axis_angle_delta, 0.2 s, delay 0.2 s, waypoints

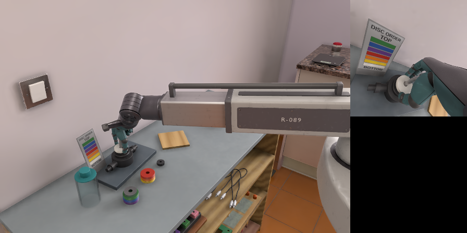R 776 -41 944, 0 -1 -100, 74 -68 1, 43, tips 16 16 122, 24 74 123, 6 73 123, -8 29 64, -17 31 57. Base. Camera 328 713 1535, 27 -83 -48, -95 -31 -1

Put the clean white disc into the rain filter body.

position: 0.0 0.0 -1.4; rotation: 0.40 0.91 -0.09 0.4; gripper: 2.7; thumb: 0.1 1.5 -0.3; index: -0.1 -0.7 -0.1; middle: -0.1 -0.8 -0.2; ring: 0.0 0.0 -0.1; little: 0.1 0.0 0.1
base: 0.0 0.0 0.0
